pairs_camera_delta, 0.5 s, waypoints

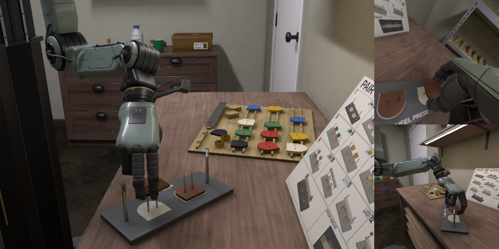R -77 119 749, 2 94 35, -1 35 -94, 55, tips 20 18 149, 31 92 150, 8 93 150, -14 52 67. Base. Camera 452, -2 -94 -35

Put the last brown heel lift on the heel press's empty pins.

position x=+1 y=+30 z=+11 rotation rx=-0.1 ry=+0.0 rz=+0.0 grip=-15 thumb thumb_x=+1 thumb_y=+11 thumb_z=-1 index index_x=-1 index_y=-4 index_z=+0 middle middle_x=+0 middle_y=-5 middle_z=-1 ring ring_x=+0 ring_y=+0 ring_z=+0 | base forward=+0 left=+0 turn_left=+0.0
